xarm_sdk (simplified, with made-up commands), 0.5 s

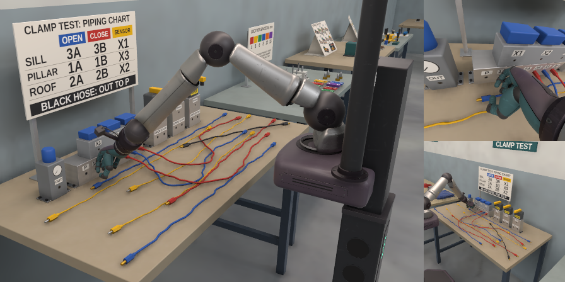R 715 244 34, 23 36 -91, 85 -53 0, 12, tips 17 28 107, 18 66 108, 6 43 74, -10 40 66, -21 39 60. Base. Camera -234 1180 671, 46 -81 -37, -87 -50 2
arm.set_servo_cartesian([715.5, 243.7, 34.2, 179.9, -24.9, 57.9])
arm.set_gripper_position(106)
arm.move_thumb(17.2, 27.8, 106.5)
arm.move_index(17.8, 66.0, 107.6)
arm.move_middle(6.2, 43.4, 74.2)
arm.move_ring(-9.9, 40.3, 66.2)
arm.move_little(-21.4, 39.3, 59.9)
base.move(0.0, 0.0, 0.0)

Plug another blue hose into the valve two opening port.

arm.set_servo_cartesian([715.9, 265.9, 13.7, 180.2, -25.2, 58.2])
arm.move_thumb(17.2, 27.6, 106.5)
arm.move_index(17.7, 65.9, 107.5)
arm.move_middle(6.4, 44.2, 74.7)
arm.move_little(-21.2, 39.3, 60.0)
